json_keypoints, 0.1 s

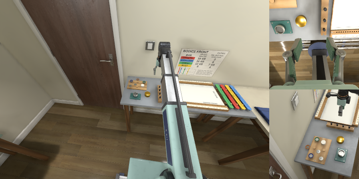R 766 67 272, 0 0 -100, 0 -100 0, 55. Camera 35 180 793, 70 9 -71, 13 -99 0
{"arm": {"points": [766.1, 67.1, 392.1, 766.5, 104.6, 272.1, 766.4, 29.7, 272.1]}}

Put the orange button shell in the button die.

{"arm": {"points": [799.4, 100.8, 359.1, 800.4, 136.6, 239.2, 800.4, 65.1, 239.1]}}
